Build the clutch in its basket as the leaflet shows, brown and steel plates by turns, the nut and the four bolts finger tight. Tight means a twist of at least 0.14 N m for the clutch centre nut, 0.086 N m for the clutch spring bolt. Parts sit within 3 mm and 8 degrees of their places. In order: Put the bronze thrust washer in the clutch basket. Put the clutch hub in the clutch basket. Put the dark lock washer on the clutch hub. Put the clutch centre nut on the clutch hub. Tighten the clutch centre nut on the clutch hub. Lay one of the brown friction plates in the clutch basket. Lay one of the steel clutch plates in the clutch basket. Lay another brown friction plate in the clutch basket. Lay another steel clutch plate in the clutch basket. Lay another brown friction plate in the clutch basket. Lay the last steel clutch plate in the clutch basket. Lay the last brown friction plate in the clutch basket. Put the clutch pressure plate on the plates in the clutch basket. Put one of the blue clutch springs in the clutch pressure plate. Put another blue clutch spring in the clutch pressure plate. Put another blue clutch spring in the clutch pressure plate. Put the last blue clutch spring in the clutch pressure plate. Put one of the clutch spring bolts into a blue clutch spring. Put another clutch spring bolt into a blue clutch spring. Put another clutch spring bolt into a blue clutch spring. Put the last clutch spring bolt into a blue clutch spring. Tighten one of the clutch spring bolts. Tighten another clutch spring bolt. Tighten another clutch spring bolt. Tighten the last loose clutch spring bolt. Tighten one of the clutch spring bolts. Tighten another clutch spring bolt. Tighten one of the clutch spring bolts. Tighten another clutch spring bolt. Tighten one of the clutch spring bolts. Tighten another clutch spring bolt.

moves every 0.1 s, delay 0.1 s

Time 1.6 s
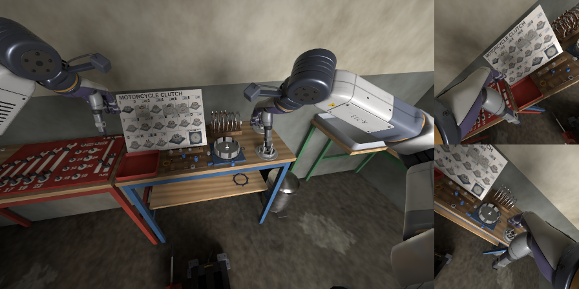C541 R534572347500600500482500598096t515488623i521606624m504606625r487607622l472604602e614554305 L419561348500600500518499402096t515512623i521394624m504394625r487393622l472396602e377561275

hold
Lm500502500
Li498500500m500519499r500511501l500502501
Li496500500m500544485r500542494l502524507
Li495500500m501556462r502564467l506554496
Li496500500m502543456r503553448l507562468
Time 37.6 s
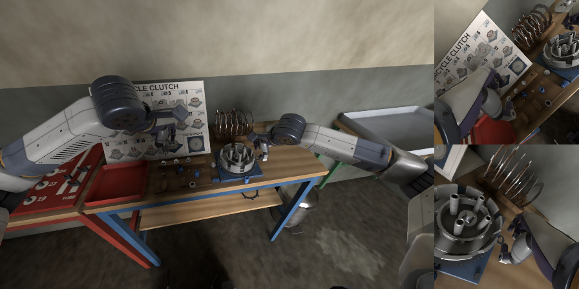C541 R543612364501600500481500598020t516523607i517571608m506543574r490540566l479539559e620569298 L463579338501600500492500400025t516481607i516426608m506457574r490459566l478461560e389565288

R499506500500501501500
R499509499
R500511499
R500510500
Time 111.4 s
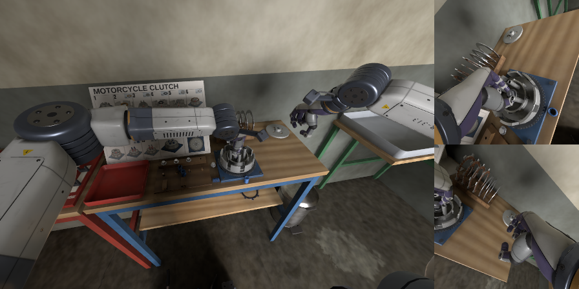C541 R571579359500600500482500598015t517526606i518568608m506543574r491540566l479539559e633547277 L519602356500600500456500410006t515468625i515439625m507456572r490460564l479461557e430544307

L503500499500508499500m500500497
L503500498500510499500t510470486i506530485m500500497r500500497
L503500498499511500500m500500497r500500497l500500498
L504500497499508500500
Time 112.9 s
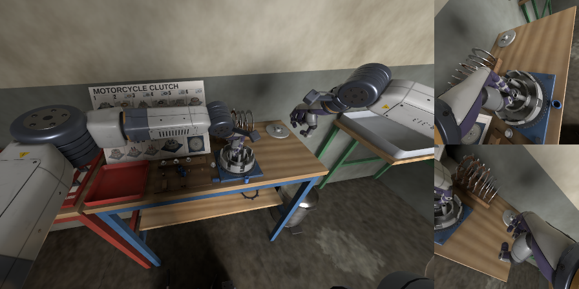C541 R571579359500600500482500598015t517526606i518568608m506543574r491540566l479539559e633547277 L518602357499600500444500417002t514465624i516442625m507455563r490457556l478458550e427545306

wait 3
Lt505477491i504521491
Lt501493498i501506498
Lt500501500i500499500
Lt500503500i500497500
Lt500506500i500495500m500500501
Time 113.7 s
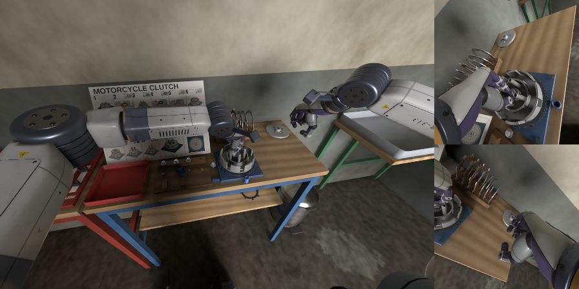C541 R571579359500600500482500598015t517526606i518568608m506543574r491540566l479539559e633547277 L518602357499600501444500417003t515466624i516441625m507455563r490457556l478458550e427545306

Lt500508500i499492500m500499503r500501502l500501501
Lt500507500i499491500m500501507r500502506l500502505
Lt500504500i499492500m500503506r500502505l500502504
Lt501500500i499494500m499502506r500503505l501501506
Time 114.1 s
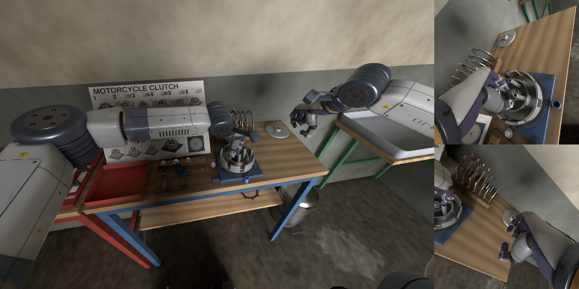C541 R571579359500600500482500598015t517526606i518568608m506543574r491540566l479539559e633547277 L518602357499600500444500417015t515474624i515433625m507455568r490459559l478460553e427545306

Lt500499500m499500506r500501506l501501505
Lt501492499i501506499m499499503r500500504
Lt501486497i502513498m500499498r500499499l500499499
Lt501485496i502516497m500500497r500500497l501500497
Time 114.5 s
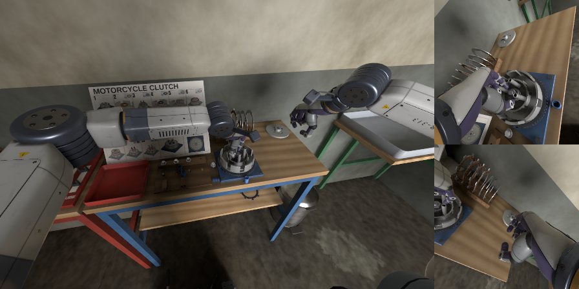C541 R571579359500600500482500598015t517526606i518568608m506543574r491540566l479539559e633547277 L518602357499600500444500417015t515473624i515430625m506457573r490460565l479461559e427545306

Lm500500497r500500497l501499497
Lt500495499i500502500m500500497r500500497l501499498
Lt500501501i499496501m500500497l500499498
Lt500502501m500500497r500499497l500500498
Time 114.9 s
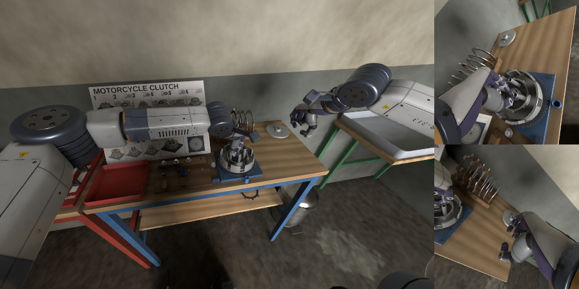C541 R571579359500600500482500598015t517526606i518568608m506543574r491540566l479539559e633547277 L518602357499600500444500417004t516467623i517439624m506456569r490460561l479460555e427545306

Lt500502501i499495501m500500499r500499499l500500499
L502500499499496499500t499500500i499498501m500500501r500499501l500500501
L504501497499488499500t500501500i499497501m500500503r500500503l500500503
L504500497500487499500m500500504r500500503l500501503
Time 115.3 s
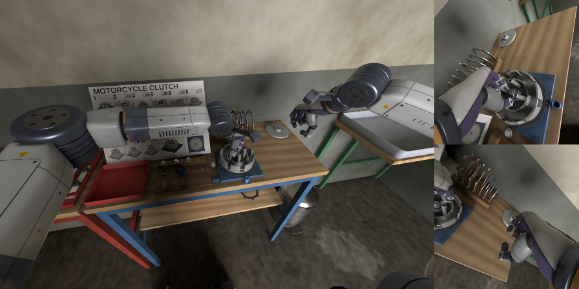C541 R571579359500600500482500598015t517526606i518568608m506543574r491540566l479539559e633547277 L518602357500600500445500416008t515469624i516436625m506456567r490459560l479460554e427545306

L503500498500492500500t501505500i500498500
Li500499500m500500502r500500502l500500502
L501500500500500500500t501504500m500500502r500500502l500500502
Lt500501500m500500502
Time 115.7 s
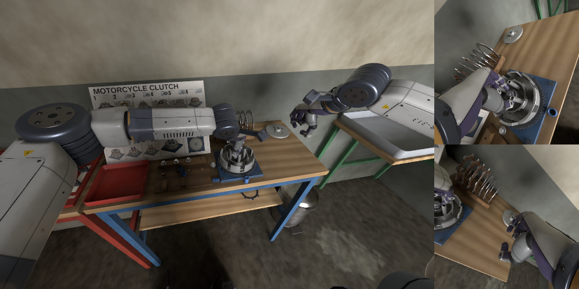C541 R571579359500600500482500598015t517526606i518568608m506543574r491540566l479539559e633547277 L519602356500600500456500410013t515473624i516433625m506456571r490459563l479461557e429544307

Lm500500502r500500502
Lt500499500m500500502l501500501
Lt500496500i500504500
L499501500
Lt500496500i500505500
Lt500497500i500505500
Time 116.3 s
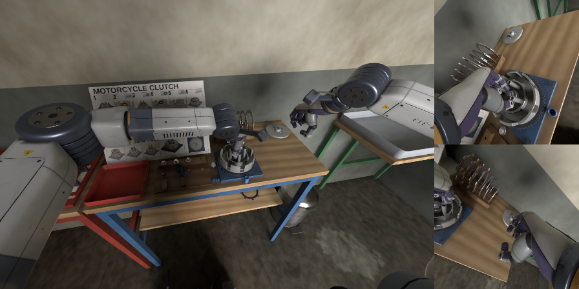C541 R571579359500600500482500598015t517526606i518568608m506543574r491540566l479539559e633547277 L519602356500600500456500410011t515472624i516435625m506457574r490459566l479461559e429544307

Lt500501500i500501500
Lt501488497i502513496m500500499r500500499l500500499
Lt502476491i504524489m500500497r500500497l500500497
Lt503468486i506531484
L500500500500501501500i506530486m500500497r500500497
L501500500500505500500t503469487m500500497r500500497l501500498
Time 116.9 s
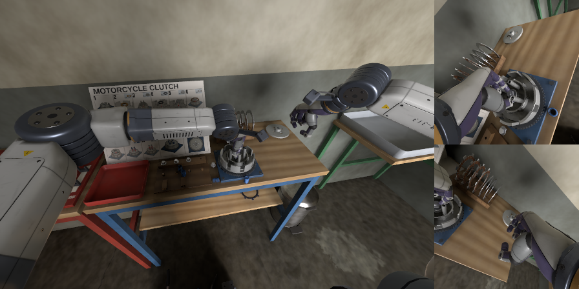C541 R571579359500600500482500598015t517526606i518568608m506543574r491540566l479539559e633547277 L519602356500600500456500410006t516469624i516439625m506456572r490459563l479461557e429544307

L501500500500508500500m500500497l501499498
L501500500500511500500t502472489i505527488m500500497r499500497l500499498
L502500499500511500500t503469486i506530485m500500497r499500497l500500498
Lt507473488m500500497l500500498
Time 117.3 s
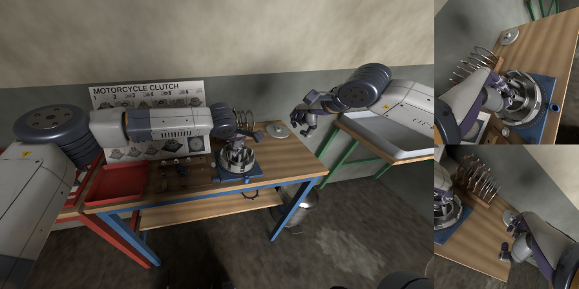C541 R571579359500600500482500598015t517526606i518568608m506543574r491540566l479539559e633547276 L519602356499600500446500416002t513466623i516441625m506456568r490459560l479460555e428546306

Lm500500497r500499497l500500498
Lm500500497l500499498
hold
Lm500500497r500499499l500499499
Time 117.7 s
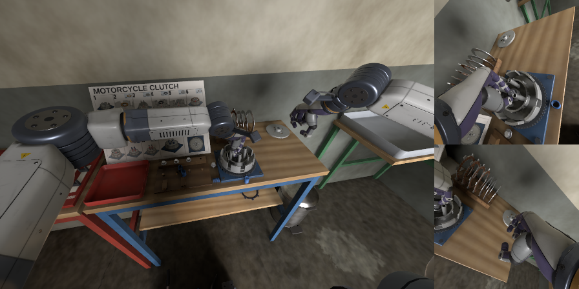C541 R571579359500600500482500598015t517526606i518568608m506543574r491540566l479539559e633547276 L519602356499600501443500418002t513466623i516441624m507456565r490459557l478459552e427546306

hold
L504500497
hold
L501500499500500500500
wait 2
L502500499t506473487i505527486m500499500r500499499
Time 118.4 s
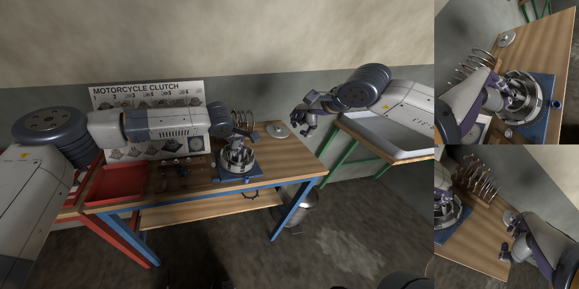C541 R571579359500600500482500598015t517526606i518568608m506543574r491540566l479539559e633547277 L518602357499600501444500417002t515465623i516442624m507455563r490458556l478459551e427546306

hold
L500500500500500500500
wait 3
Lt503482493i502518492
Lt500496499i500504499
Lt500502500i500498500
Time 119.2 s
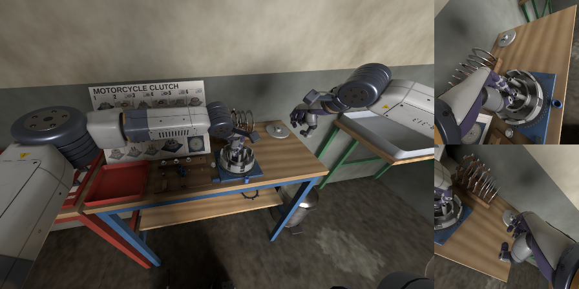C541 R571579359500600500482500598015t517526606i518568608m506543574r491540566l479539559e633547277 L518602357499600501444500417002t516465623i516442624m507455563r490457556l478459551e427546306

L501500500t501503500i501496500
Lt501503500i501496500
hold
hold
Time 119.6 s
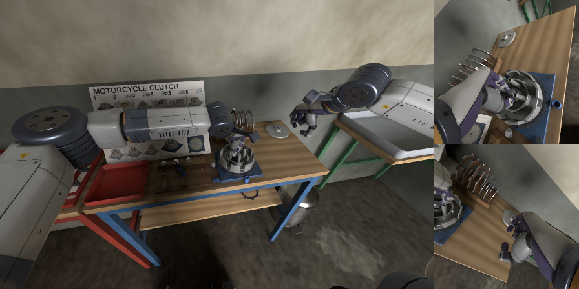C541 R571579359500600500482500598015t517526606i518568608m506543574r491540566l479539559e633547277 L518602357499600501444500417007t515469623i517438624m507455563r490457556l478459551e427546306

Lt500501500i500501500
Li500501500
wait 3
L502500498499493499500
L504500497499486499500
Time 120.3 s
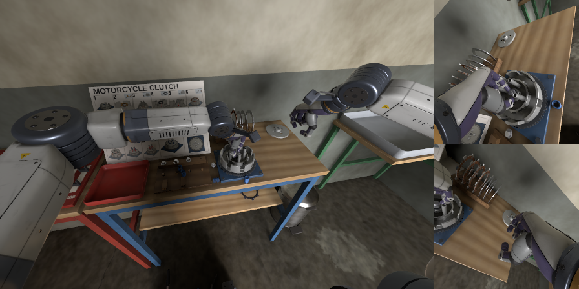C541 R571579359500600500482500598015t517526606i518568608m506543574r491540566l479539559e633547277 L518602357500600500447500415009t516470623i517438625m507455563r490457556l478459551e427546306

L504500497500488500500
L502500498500495500500
hold
Lt501498499
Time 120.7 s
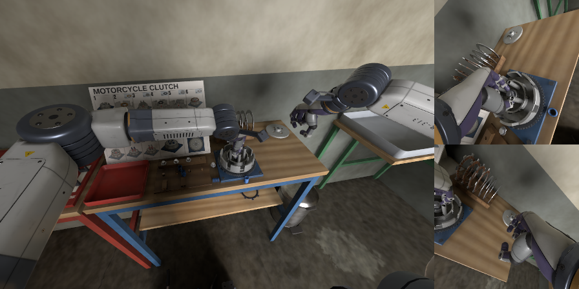C541 R571579359500600500482500598015t517526606i518568608m506543574r491540566l479539559e633547277 L519602356500600500456500410011t515471623i517436625m507455563r490457556l478459551e429545307

hold
Lt501498499
Li500502499
Lt500495500i500506498m500502511r500502509l501502507
L501501500t501487497i501515495m500502508r500502507l501502505
Lt501480494i502521492m500501503r500501503l501501502
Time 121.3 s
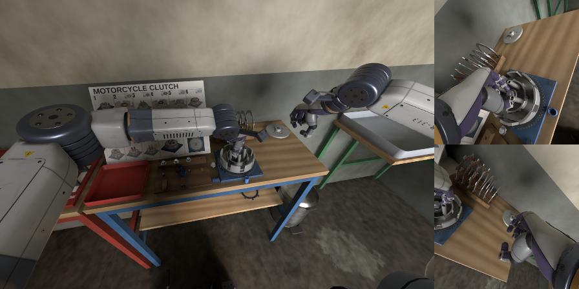C541 R571579359500600500482500598015t517526606i518568608m506543574r491540566l479539559e633547277 L519602356500600500456500410008t516470623i516437624m507457568r490459560l479460554e429545307

Lt502480493r500500497l500499498
Lt502477492i504522491
Lt502474490i505525489m500500497r500500497l500499498
Lt502472489i505527488m500500497r500499497l500499498
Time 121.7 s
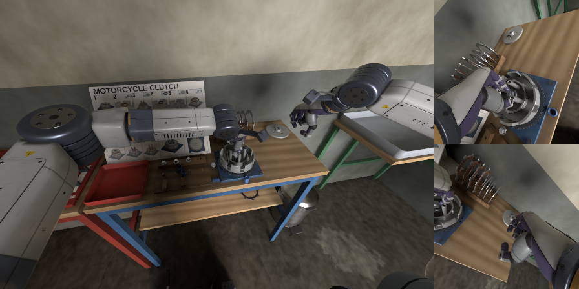C541 R571579359500600500482500598015t517526606i518568608m506543574r491540566l479539559e633547277 L519602356500600500456500410006t516469623i516439624m507456568r490459559l479459554e430545307

Lt502471488i506529487
L501501500500503500500m500499497l500499498
L501501500500506500500r499499499
L501501500500509500500
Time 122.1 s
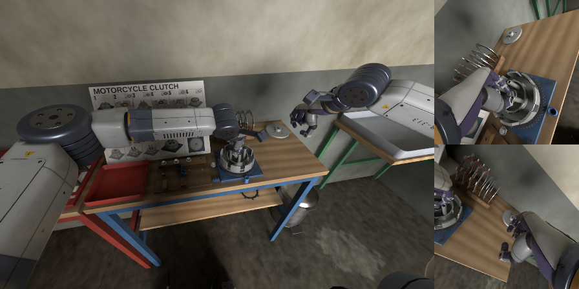C541 R571579359500600500482500598015t517526606i518568608m506543574r491540566l479539559e633547277 L519602356500600500454500411006t516468623i516439624m507456564r490458557l478458552e429545307

L501501500500511500500
L501501500500510500500
hold
Lt501471487r500499499
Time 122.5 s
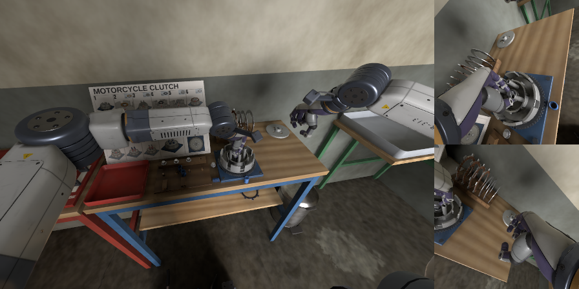C541 R571579359500600500482500598015t517526606i518568608m506543574r491540566l479539559e633547277 L519602356500600500443500418006t517468623i516439624m507455563r490458556l478458551e428547307

hold
hold
hold
L501501500500504500500
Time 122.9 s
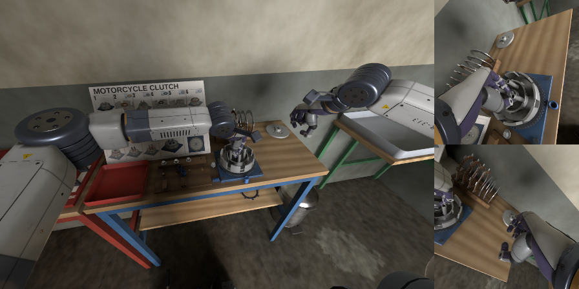C541 R571579359500600500482500598015t517526606i518568608m506543574r491540566l479539559e633547277 L519602356500600500443500418006t516468623i515439625m507455563r490457556l478458551e428547307

L501501500500507500500
L501501500500509500500t500471488
L501501500500510500500
L501501500500508499500
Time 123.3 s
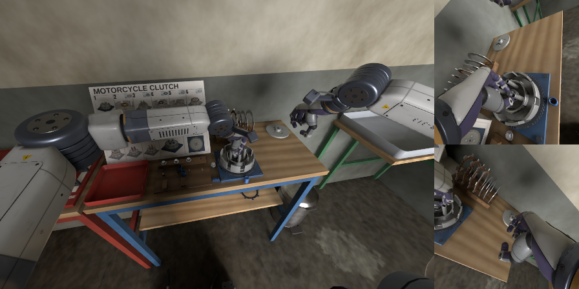C541 R571579359500600500482500598015t517526606i518568608m506543574r491540566l479539559e633547277 L519602356499600500435499424006t516468623i515439625m507455563r490457556l478458551e427548307

hold
L501501500500501500500
Le501498500
hold
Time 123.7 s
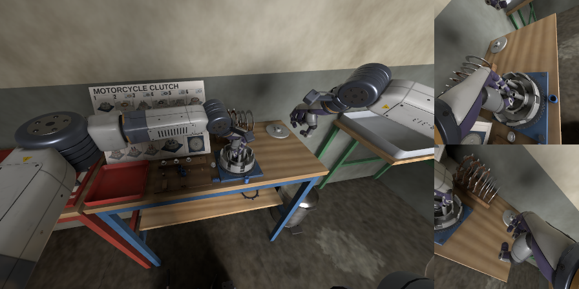C541 R571579359500600500482500598015t517526606i518568608m506543574r491540566l479539559e633547277 L519602356500600500432499427006t515468623i515439625m507455563r490457556l478458551e426549307

hold
Lt500478492i504523491
Lt500492498i502508498
Lt500501500i500499500
Lt500503500i500497500
hold
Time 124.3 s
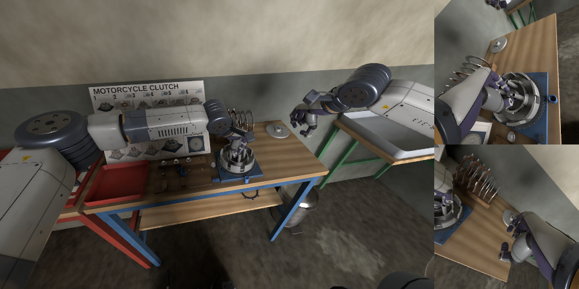C541 R571579359500600500482500598015t517526606i518568608m506543574r491540566l479539559e633547277 L520602356500600500432499427008t515469624i515438625m507455563r490457556l478458551e426548307

hold
hold
Li500501500
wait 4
L500500500500492500500
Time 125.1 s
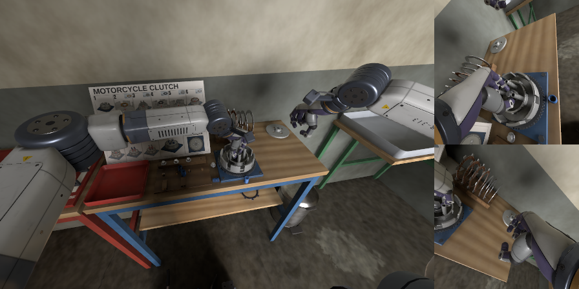C541 R571579359500600500482500598015t517526606i518568608m506543574r491540566l479539559e633547277 L520602356500600500431500427011t515472623i515436625m507455563r490457556l478458551e426548306

L500500500500484500500
L500500500500480500500
L500501500500481500500e510491501
L500500500500488500500t500501500i500499500m500500502r500501502l500501501
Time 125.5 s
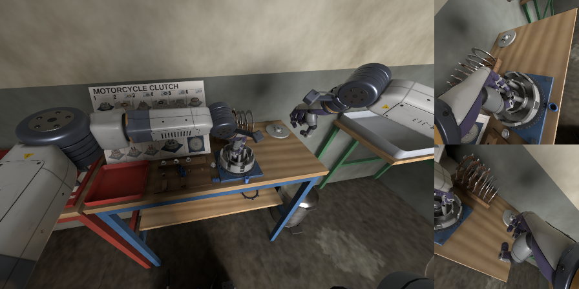C541 R571579359500600500482500598015t517526606i518568608m506543574r491540566l479539559e633547277 L519602356500600500449500414011t515472623i515436625m507455563r490457556l478458551e428546307

L500500500500495500500
Li500498500m500502504l500500503
Lm500502505r500502503l500500503
Lm500502505
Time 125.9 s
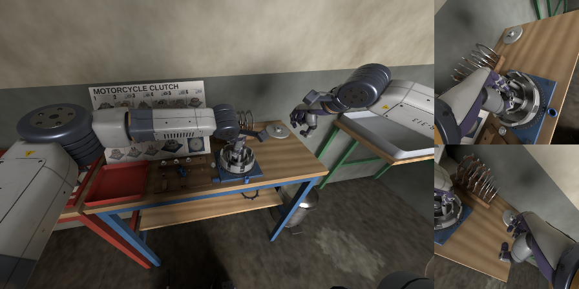C541 R571579359500600500482500598015t517526606i518568608m506543574r491540566l479539559e633547277 L520602356500600500456500410012t515473623i515435625m507457566r490458558l478459553e430545307

Lm499500504r500501503
Lt500500501m499499504
Lt500498501i500503500m499498506r500500506l501502505
L499501500m500499504
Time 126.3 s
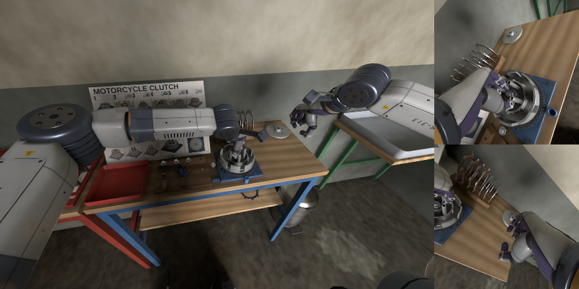C541 R571579359500600500482500598015t517526606i518568608m506543574r491540566l479539559e633547277 L520602356500600500456500410012t515473624i515434625m506457572r490460562l478459556e430545307

Lt500496500i500504500
Lt500496500i500504500
Lt500496500i500504500
Lt500501500i499500500
Lt501488496i502511496m500500499r500500499l501500499
Lt502476491i504523491m500500497r500500497l501500497
L500501500500502500500t503468486i506531485
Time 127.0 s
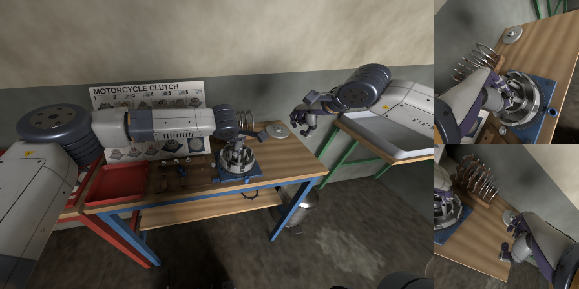C541 R571579359500600500482500598015t517526606i518568608m506543574r491540566l479539559e633547277 L519602356500600500456500410006t516469624i516439625m506456574r490460566l479461559e429545307

L500500500500506500500m500500497r500500497
L500500500500509500500t503468486m500500497r500500497l501500498
L500500500500511500500m500500497l501499498
L500500500500510500500m500500497r500500497l501500498
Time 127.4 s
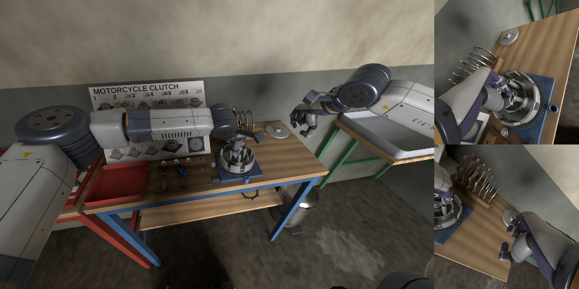C541 R571579359500600500482500598015t517526606i518568608m506543574r491540566l479539559e633547277 L519602356500600500446500416005t517467624i516440625m506456570r490460561l479461555e428546307

Lt501469486m500500497r500500497l500500498
L501500500
Lt499469486i506530485m500500497r500499497l500500498
hold
hold
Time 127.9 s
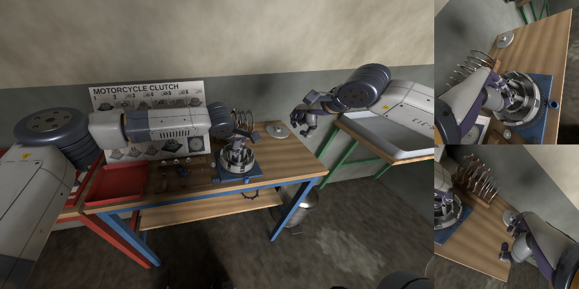C541 R571579359500600500482500598015t517526606i518568608m506543574r491540566l479539559e633547277 L519602356500600500442500418005t518467624i516440625m507456566r490459558l479460553e427547307

L501500500500503500500m500500497r500499499l500499499
L501500500500507500500
L501500500500510500500
L501500500500510500500t498469486m500499499r499499499l500499499
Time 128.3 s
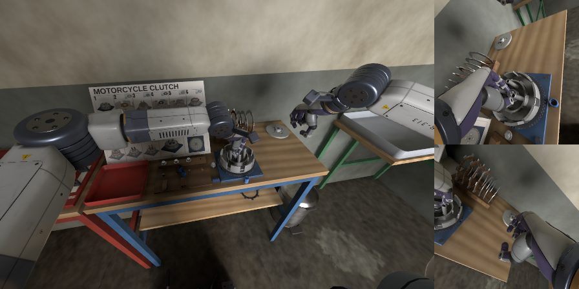C541 R571579359500600500482500598015t517526606i518568608m506543574r491540566l479539559e633547277 L519602356500600500438500422005t519468624i516440625m507456563r490459557l479460552e427547307

L501500499500507500500
hold
hold
hold
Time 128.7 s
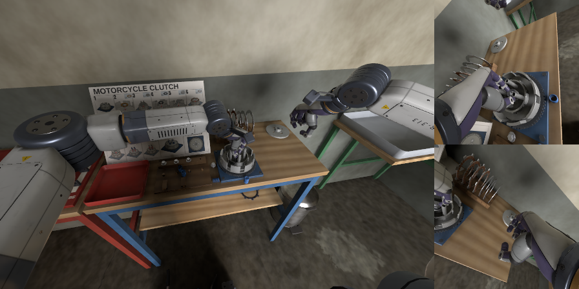C541 R571579359500600500482500598015t517526606i518568608m506543574r491540566l479539559e633547277 L519602356500600500432500427005t519467624i516440625m507455562r490458556l478459551e426548306

Lt496469486r500499500
hold
hold
Lt498484494i503516494
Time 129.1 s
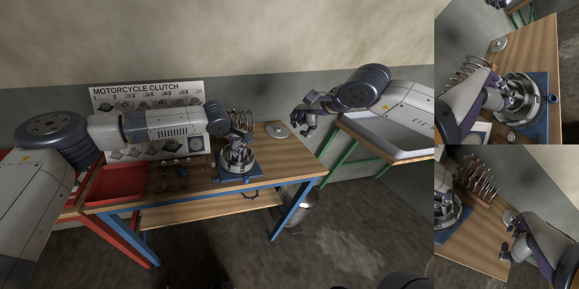C541 R571579359500600500482500598015t517526606i518568608m506543574r491540566l479539559e633547277 L519602356500600500432500427005t518467624i516440625m507455562r490457556l478459551e426548306

Lt501500500i500501500r500501500
Lt501502500i500498500
Lt501504500i500496500
hold
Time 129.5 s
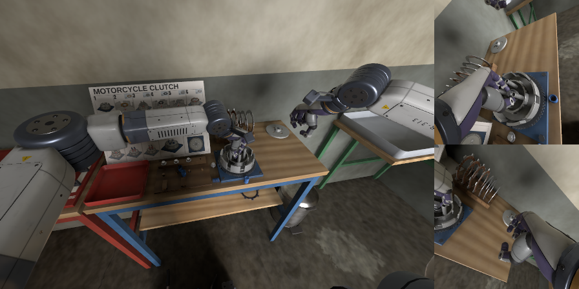C541 R571579359500600500482500598015t517526606i518568608m506543574r491540566l479539559e633547277 L519602356500600500432500427009t518470624i515437625m507455562r490458556l478459551e426548306

hold
Lt499502500m500500502r500501502l500501501
Lt498502500i500499500m500501506r500503503l501502505
Lt497501500r500501506l500501504
Lm500501507l500501503
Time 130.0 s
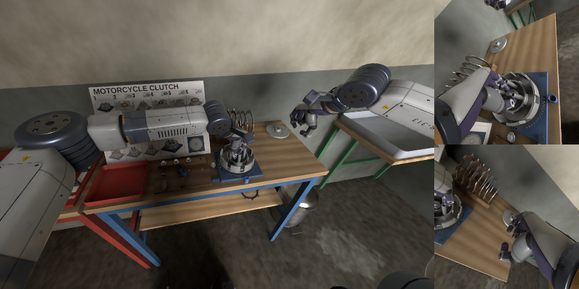C541 R571579359500600500482500598015t517526606i518568608m506543574r491540566l479539559e633547277 L519602356500600500431500427013t518473624i515434625m507456566r490460559l478460554e426548306

Li499499500m499499504r500500503l500500502
Lt499500500m499499503r500500502
Lm500500502r500500502l501500502
Lm500500502r500500502
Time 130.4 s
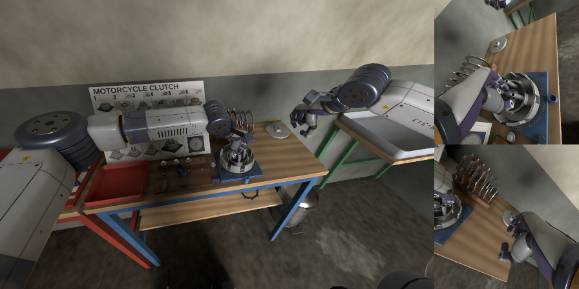C541 R571579359500600500482500598015t517526606i518568608m506543574r491540566l479539559e633547277 L519602356500600500431500427014t515473624i515433625m506456572r490460564l479461557e426548306

Lr500500502l500500502
Lm500500502r500500502l500500502
hold
L500500500500499500500
L500500500500492500500
L500500500500484500500m500500501e506490500
L500500500500481500500
